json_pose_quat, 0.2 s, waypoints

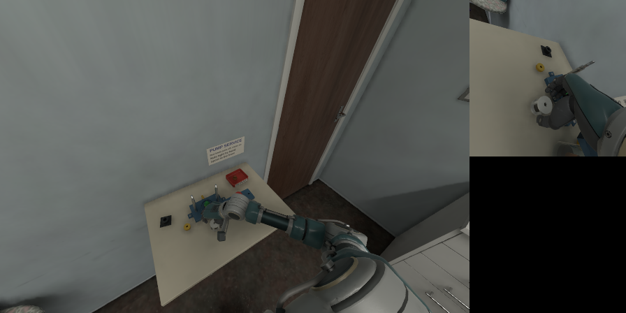R 464 -128 942, 7 -3 -100, 77 64 3, 56, tips 15 11 125, 21 83 126, 3 82 126, -12 83 122, -27 85 109. Base. Camera 126 -46 1621, 66 -37 -65, -49 -87 0
{"arm": {"position": [0.464, -0.128, 0.942], "rotation": [0.038, 0.424, 0.905, -0.001], "gripper": 0.056, "thumb": [0.015, 0.011, 0.125], "index": [0.021, 0.083, 0.126], "middle": [0.003, 0.082, 0.126], "ring": [-0.012, 0.083, 0.122], "little": [-0.027, 0.085, 0.109]}, "base": [0.000, 0.000, 0.000]}

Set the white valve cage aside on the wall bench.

{"arm": {"position": [0.463, -0.128, 0.939], "rotation": [0.038, 0.425, 0.904, 0.001], "gripper": 0.044, "thumb": [0.015, 0.018, 0.125], "index": [0.021, 0.077, 0.126], "middle": [0.004, 0.077, 0.126], "ring": [-0.012, 0.078, 0.122], "little": [-0.027, 0.079, 0.109]}}
